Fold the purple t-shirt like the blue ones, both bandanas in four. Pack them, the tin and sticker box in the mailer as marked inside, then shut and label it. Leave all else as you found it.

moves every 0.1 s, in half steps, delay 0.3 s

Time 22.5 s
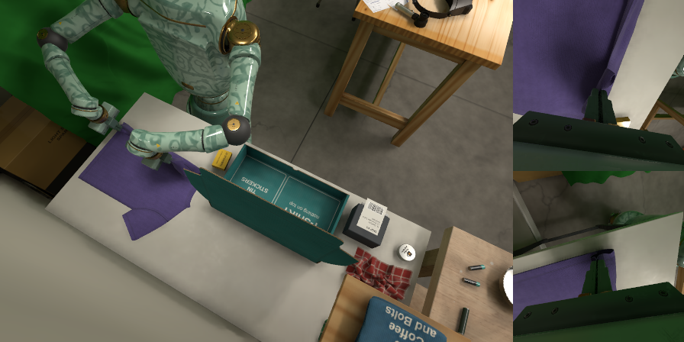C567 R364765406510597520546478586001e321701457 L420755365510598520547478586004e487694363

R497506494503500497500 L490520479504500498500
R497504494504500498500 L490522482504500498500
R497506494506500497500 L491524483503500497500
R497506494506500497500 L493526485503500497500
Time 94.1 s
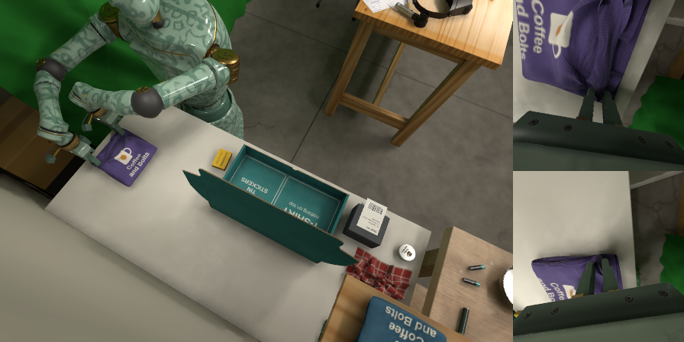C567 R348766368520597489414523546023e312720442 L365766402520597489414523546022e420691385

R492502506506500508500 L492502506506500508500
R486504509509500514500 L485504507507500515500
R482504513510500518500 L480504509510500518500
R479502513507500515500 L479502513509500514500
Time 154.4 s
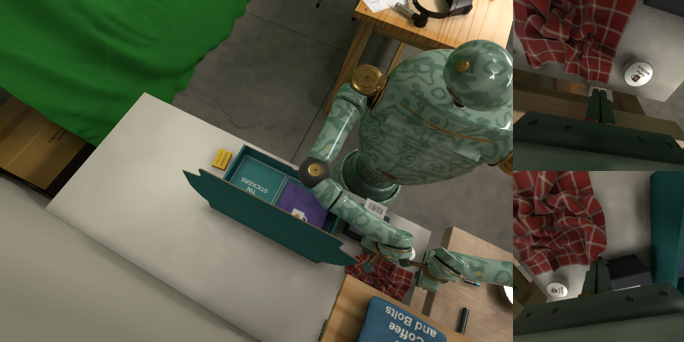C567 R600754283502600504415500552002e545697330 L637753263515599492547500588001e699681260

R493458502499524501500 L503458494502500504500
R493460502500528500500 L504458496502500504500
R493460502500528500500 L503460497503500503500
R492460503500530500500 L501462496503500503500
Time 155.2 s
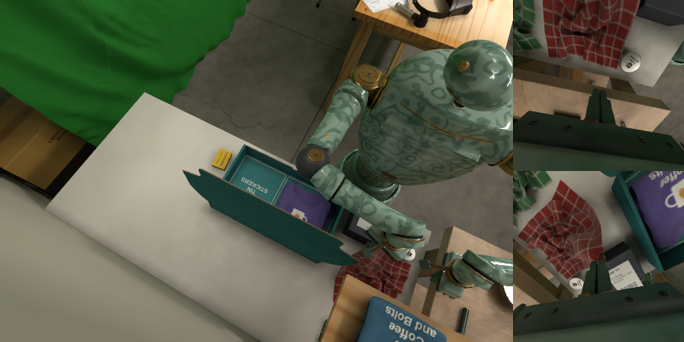C567 R596734284500600500437500577002e541680332 L638734260510599495547500588001e705671262

R492472503500528500500 L503472497500500503500
R493476504500526500500 L504476498500500503500
R496482504500520500500 L504482498
R497488503500514500500 L503488500501500501500
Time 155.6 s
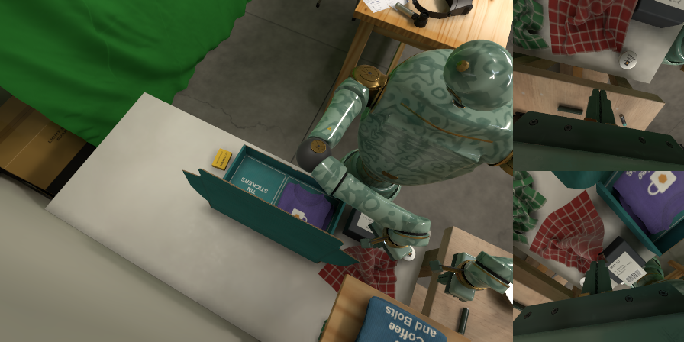C567 R594725284500600500458500591002e540670333 L639725259507600497547500588001e708667263

hold
R500498500
hold
hold
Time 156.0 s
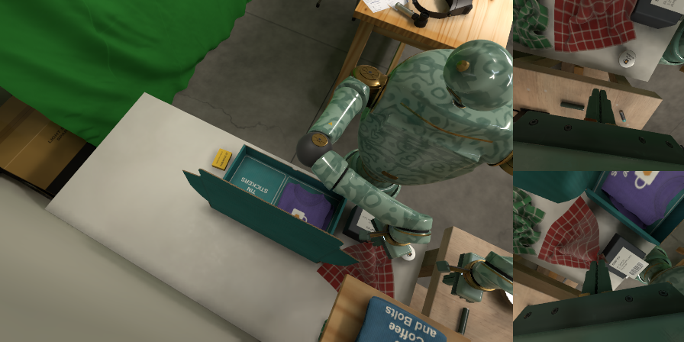C567 R593722285500600500470500595002e539668334 L639722258505600497547500588001e709666264

hold
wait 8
L497500511501500501505
L495504526501500501508
L490512543500500503500
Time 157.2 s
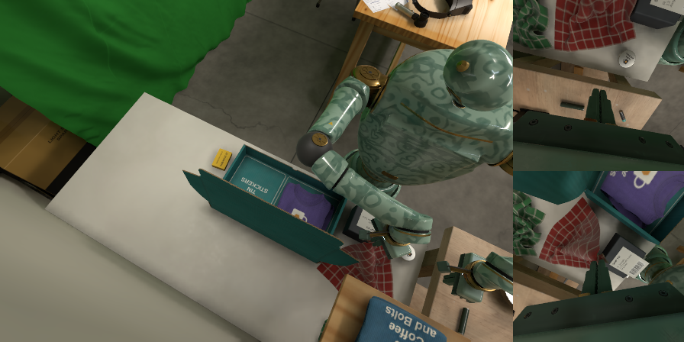C567 R593722285500600500471500596002e539667334 L639722258505600497547500588001e709666264

L486518553500500503506
L482522557503500503500
L482526557503500503506
L481530551502500504500
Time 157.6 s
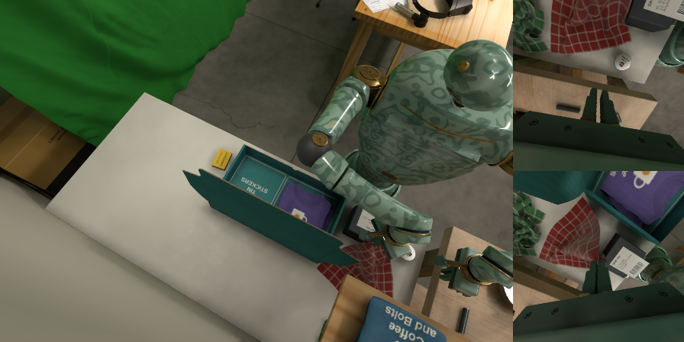C567 R593722285500600500471500596002e539667334 L638724263504600498547500588008e709666264

L480534547502500504504
L480534541502500504500
L477536536503500503500
L475542532
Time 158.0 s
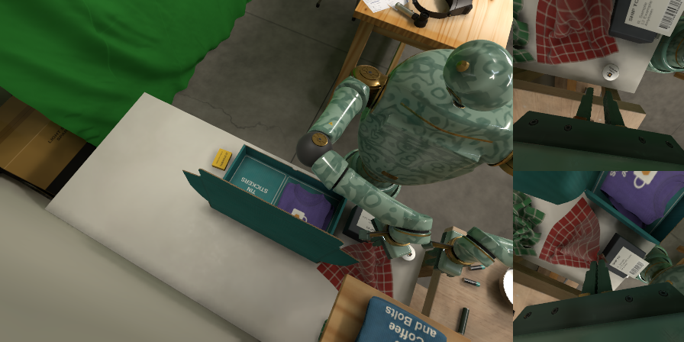C567 R593722285500600500471500596002e539667334 L634730275502600499547500588020e704668262

L475546529
L477550527
L477554525
L479556519
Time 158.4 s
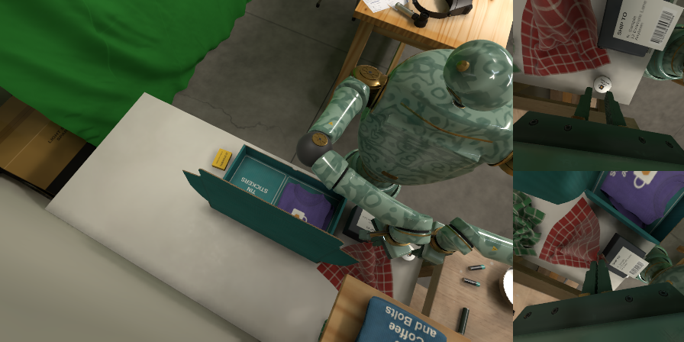C567 R593722285500600500471500596002e539667334 L629738283500600500547500588024e697673261

L483556515
L489558512
L494558506
L496556502
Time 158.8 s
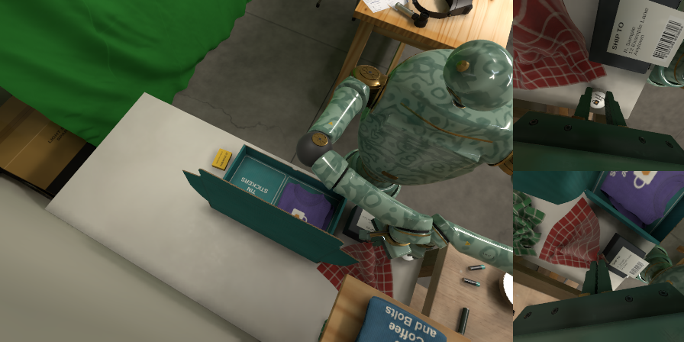C567 R593722285500600500471500596002e539667334 L623752289500600500547499588024e688683260

L496552502
L499542501
L499528501
L500514500
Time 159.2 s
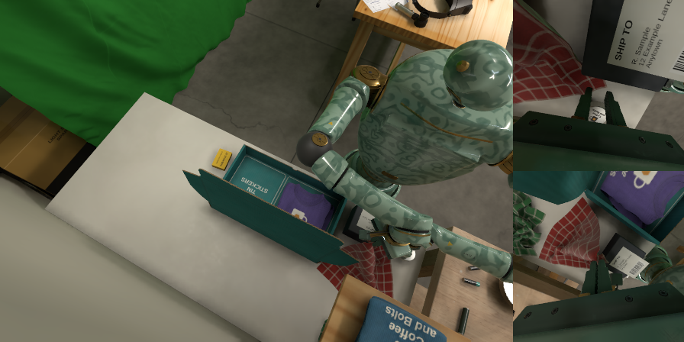C567 R593722285500600500471500596002e539667334 L622764290500600501547499588024e686690260

hold
hold
hold
hold
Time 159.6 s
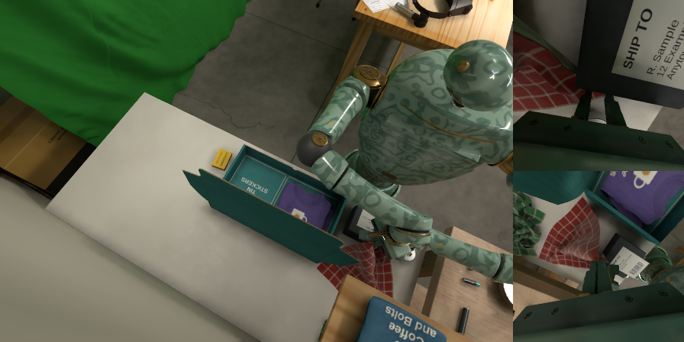C567 R593722285500600500471500596002e539667334 L621771290500600500547500588024e685695261

L500500503
L500502503
L500504500
L500504500
L500504500
L500504500
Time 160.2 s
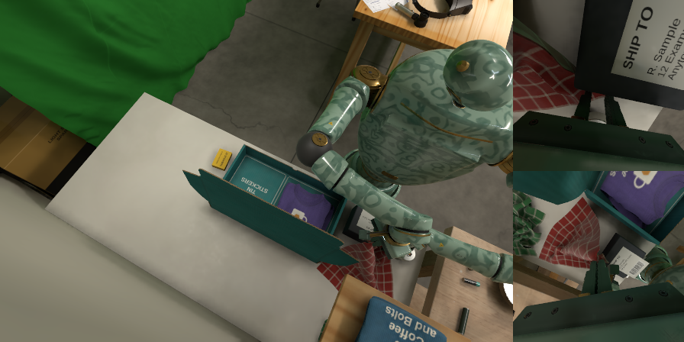C567 R593722285500600500471500596002e539668334 L621771290500600500547500588024e685695261

L501504501
hold
L501504501
L500504500
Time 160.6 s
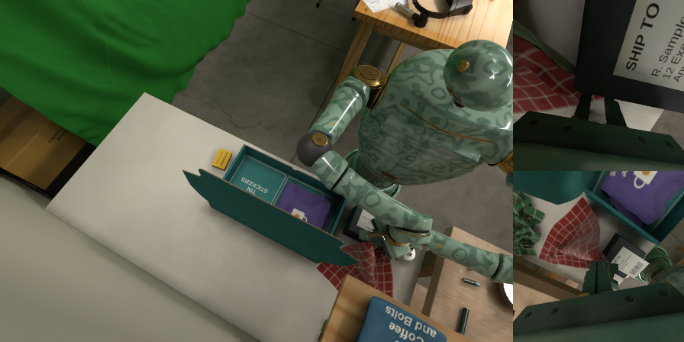C567 R593722285500600500471500596002e539668334 L621772290500600500547500588024e685696261

hold
hold
L500504500500500500493
hold
L500502500500500500493
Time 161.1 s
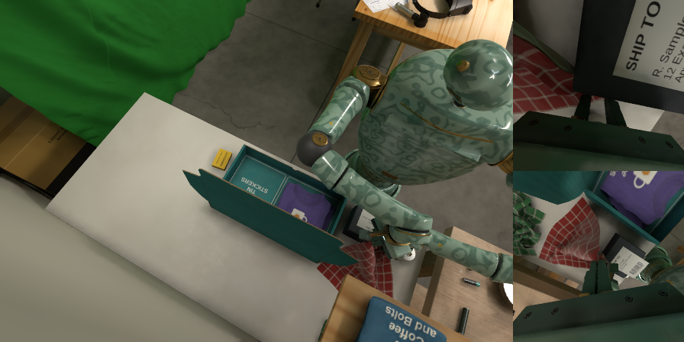C567 R593722285500600500471500596002e539668334 L621772290500600500547500588024e685696261

hold
L500504500500500500497
hold
L501504501500500500497
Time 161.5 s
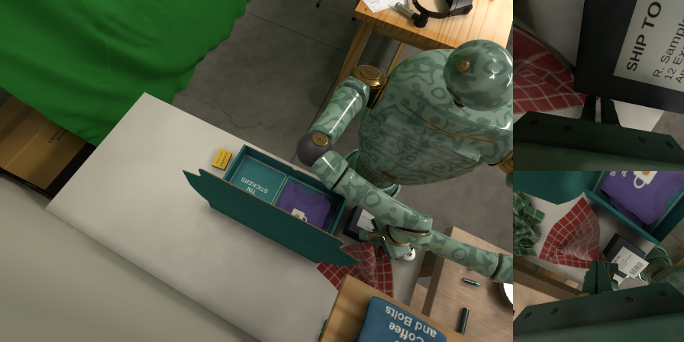C567 R593722285500600500471500596002e539668334 L621772290500600500547500588010e685696261

hold
L501502501
hold
L500504500
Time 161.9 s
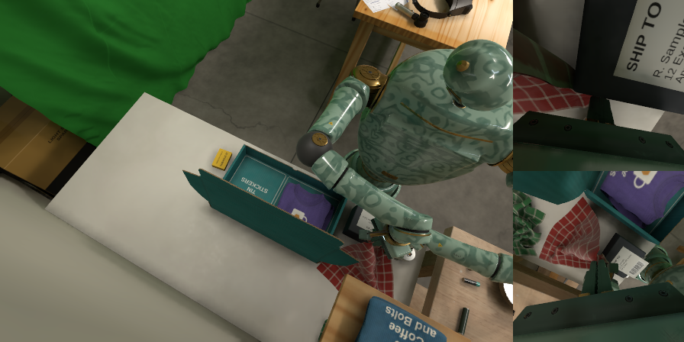C567 R593722285500600500471500596002e539668334 L621772290500600500547500588000e685696261

hold
hold
L499502499
hold
L500504497
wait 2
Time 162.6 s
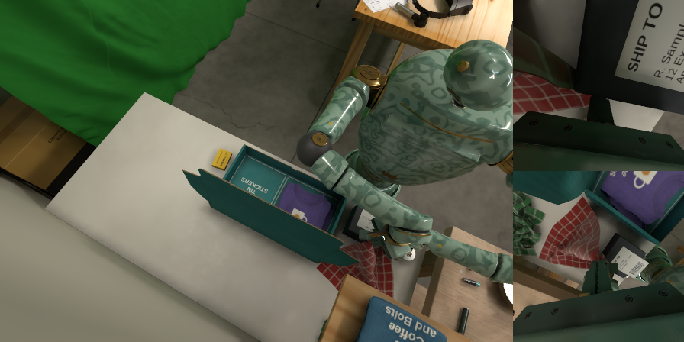C567 R593722285500600500471500596002e539668334 L621772290500600500547500588000e685696261

L499502499
hold
L500504500
hold
hold
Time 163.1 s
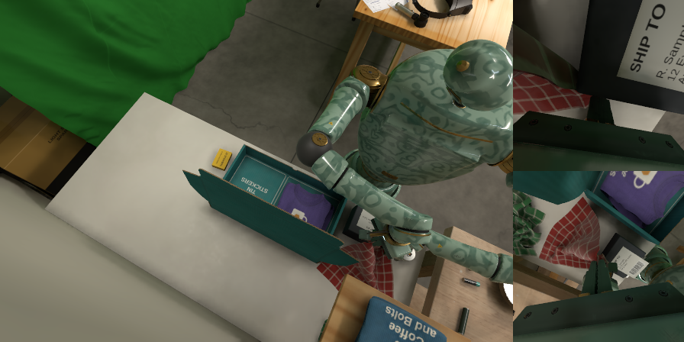C567 R593722285500600500471500596002e539668334 L621772289500600500547500588000e685696261

hold
L500494500
L501486499
L501474499
L501462499
L500458497
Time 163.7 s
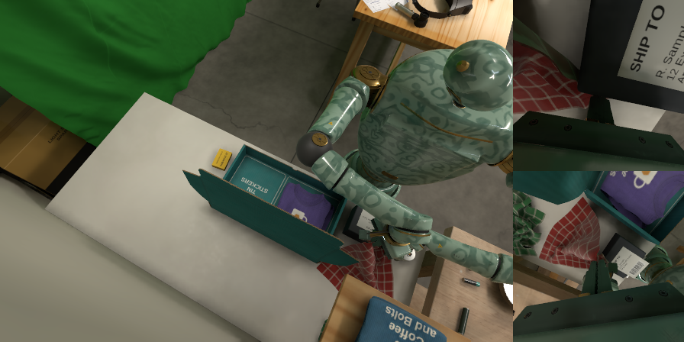C567 R593722285500600500471500596002e539668334 L621772289500600500547500588000e685696261

L501458496
L503458491
L504458490
L504458487
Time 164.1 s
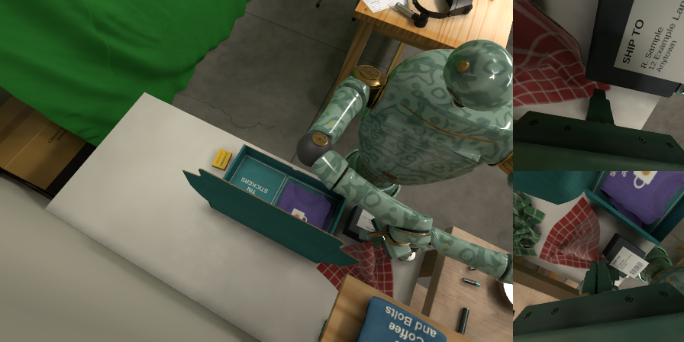C567 R593722285500600500471500596002e539667334 L621764288500600500547500588000e686691260

L507460484
L508462480
L508466480
L507474484
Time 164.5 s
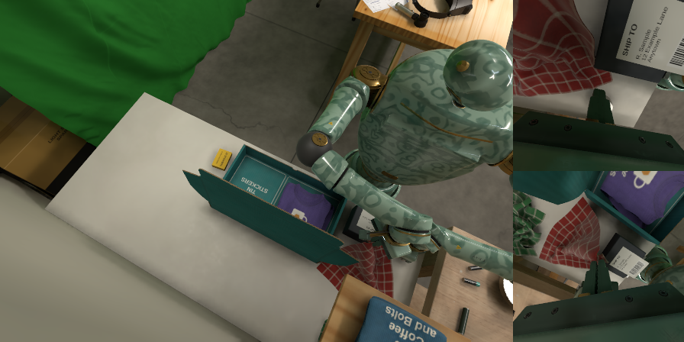C567 R593722285500600500471500596002e539667334 L622754286500600500547500588000e688684260

L505482489
L503490494
hold
hold
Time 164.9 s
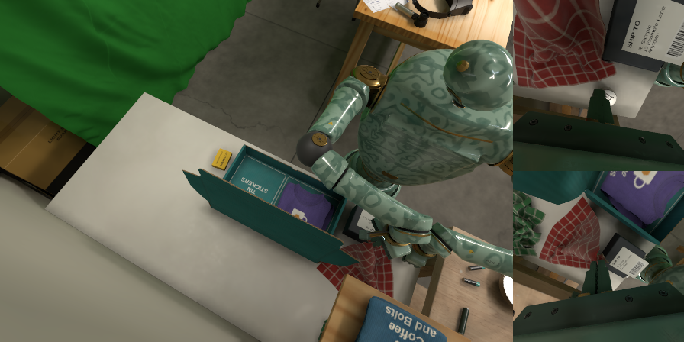C567 R593722285500600500471500596002e539667334 L624748282500600500547500588000e692679260

hold
L500502503500496500510
L497504506500490500513
L497508509500482500500
L497514511500476500510
L496518513500474500500
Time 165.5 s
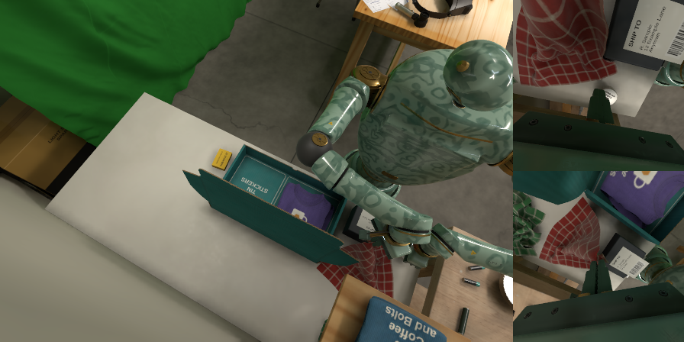C567 R593722285500600500471500596002e539667334 L624747281500600500545500589013e692679260

L496522513500472500510
L497526511500470500500
L497526509500472500507
L497528509500474500500
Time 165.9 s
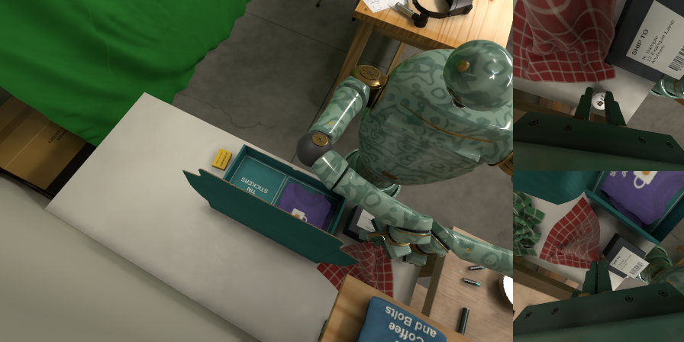C567 R593722285500600500471500596002e539667334 L623750283500600500531500595023e690679260

L497532509500476500500
L499536507500482500500
L500538506500488500500
L500542506500492500500
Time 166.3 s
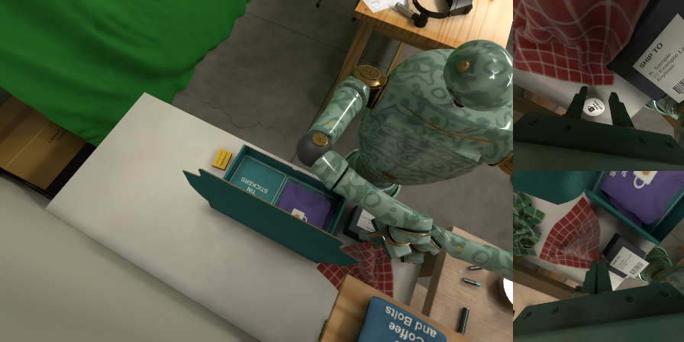C567 R593722285500600500471500596002e539667334 L622757286500600500507500600040e687683260

L499542504500494500500
L500534503499494501500
L501522501
L501510501500498500500
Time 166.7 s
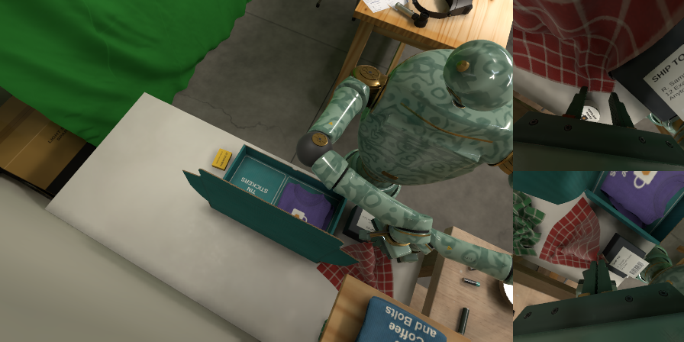C567 R593722285500600500471500596002e539667334 L622765287501600500499500600040e685687260

hold
hold
hold
L500500500
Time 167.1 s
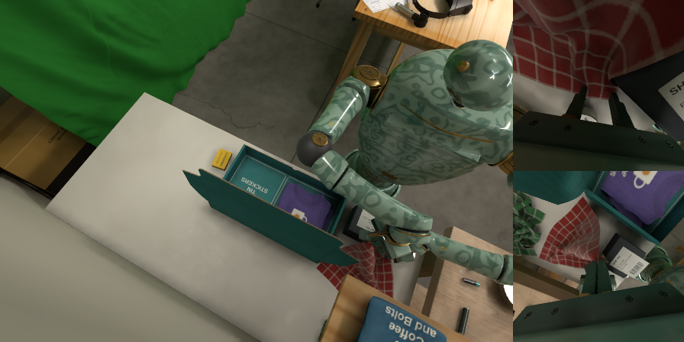C567 R593722285500600500471500596002e539667334 L622771287500600500496500600040e685691261

L500502500
L499504501
L500506503
L501506501
L500504500
